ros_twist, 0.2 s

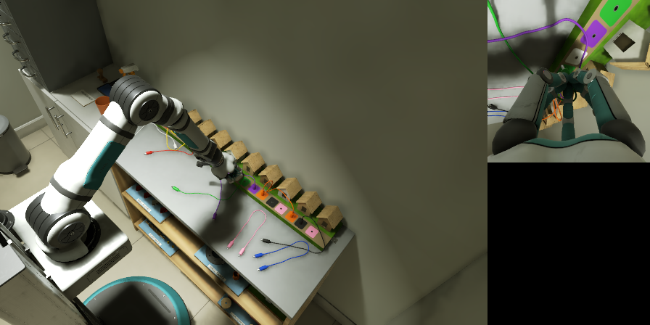R 676 -44 92, 48 -15 -87, 80 -35 50, 9, tips 0 -12 145, 11 -4 145, 9 9 145, -9 9 145, -11 -4 145. Base. Camera 17 -603 1203, 51 39 -77, 66 -75 6

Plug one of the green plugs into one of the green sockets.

twist: {linear: {x: 0.109, y: -0.042, z: -0.056}, angular: {x: -0.23, y: -0.07, z: 0.12}}
gripper: {position: 0.000}
thumb: {thumb_x: 0.000, thumb_y: 0.000, thumb_z: 0.000}
index: {index_x: 0.000, index_y: 0.000, index_z: 0.000}
middle: {middle_x: 0.000, middle_y: 0.000, middle_z: 0.000}
ring: {ring_x: 0.000, ring_y: 0.000, ring_z: 0.000}
little: {little_x: 0.000, little_y: 0.000, little_z: 0.000}
cmd_vel: {linear: {x: 0.000, y: 0.000}, angular: {z: 0.00}}
